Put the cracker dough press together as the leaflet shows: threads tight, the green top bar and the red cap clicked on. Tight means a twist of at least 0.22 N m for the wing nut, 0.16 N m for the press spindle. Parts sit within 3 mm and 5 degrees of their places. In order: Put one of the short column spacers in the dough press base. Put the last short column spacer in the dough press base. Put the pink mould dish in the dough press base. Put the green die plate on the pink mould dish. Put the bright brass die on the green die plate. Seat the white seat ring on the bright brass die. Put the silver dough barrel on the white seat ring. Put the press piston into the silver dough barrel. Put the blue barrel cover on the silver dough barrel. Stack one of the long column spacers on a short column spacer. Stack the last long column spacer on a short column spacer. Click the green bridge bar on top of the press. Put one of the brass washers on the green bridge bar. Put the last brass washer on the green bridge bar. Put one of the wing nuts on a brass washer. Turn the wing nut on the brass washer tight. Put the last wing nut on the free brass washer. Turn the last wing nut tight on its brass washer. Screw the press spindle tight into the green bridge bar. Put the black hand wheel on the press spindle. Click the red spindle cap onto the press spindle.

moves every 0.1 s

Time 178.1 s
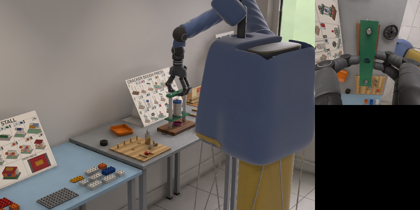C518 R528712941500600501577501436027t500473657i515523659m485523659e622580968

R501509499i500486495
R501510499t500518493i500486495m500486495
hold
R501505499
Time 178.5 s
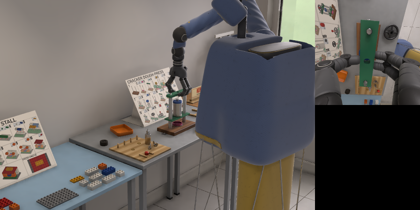C518 R528713941499600501577501436027t500473657i515523658m485523658e622581968

R501501499
R501499499
R501497499
R501496499
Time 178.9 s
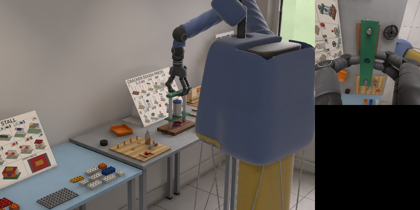C518 R528712941500600501577501436027t500474658i515524659m485523659e622580968

R501495499
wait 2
R501498498t500514494i500488495m500488495
R500499498t500505498i500496498m500496498
Rt500499500i500501500m500501500
Rt500498500i500502500m500502500
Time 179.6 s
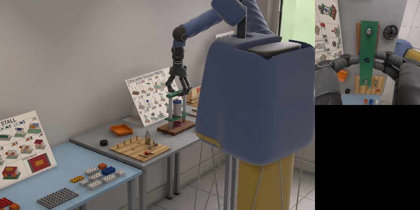C518 R528712941500600501577501436031t500472659i515525661m485525660e622580968

Rt500497500i500503500m500503500
R500498499t500497500i500504500m500504500
Rt500497500
R500497499i500503500
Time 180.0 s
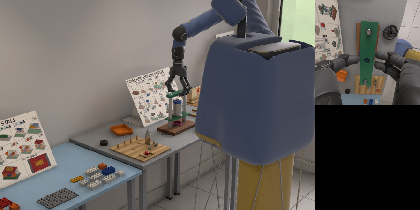C518 R528712941500600501577501436038t500468659i515529661m485529660e623580968

R500488498t500500499
R499479497t500507500i500495500m500495500e504489495
R494475493500502500500e500487494
R488477486500505500500i500494500m500495500e492489494
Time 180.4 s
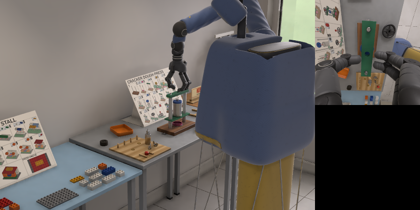C518 R526703939499600501575501434029t500474659i515525661m485525660e623576966

R478483475500510499500i500494499m500495499e476492494
R469492466500515499500t500502500m500496500e461496493
R464501463500517499500t500502500e455502494
R464508462500518500500t500499500i500499500m500499500e453508494
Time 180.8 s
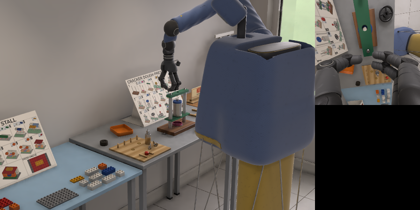C518 R513701925501600501559500419022t500476659i515521660m485521660e608573962

R465517464500518500500t500502498i500497499m500497499e453514496
R467524466500518501500t500502500i500500501m500499500e453520496
R468529468500518501500t500503499i500498499m500498499e454524496
R468532468500517501500t500501501i500501501m500501501e454527495
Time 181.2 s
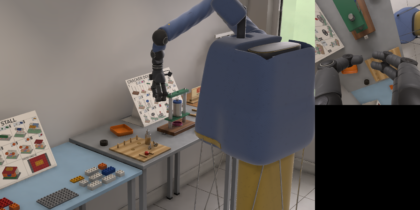C518 R498713910501600501534500406019t500478658i515519660m485519660e585580959

R468533469500517501500i500501500m500501500e454530493
R469533469500518501500e456531491
R469533469500518501500m500501500e457532489
R469534469500518501500e458535488
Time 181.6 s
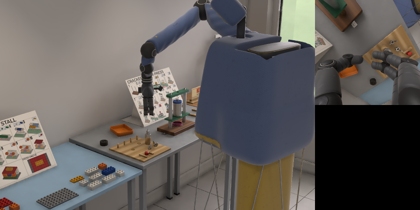C518 R484728897501600500507500400020t500478659i515520660m485520660e564592954

R471535468500517501500e461534487
R474536468500517501500
R481537470501516501500
R490536472501513501500
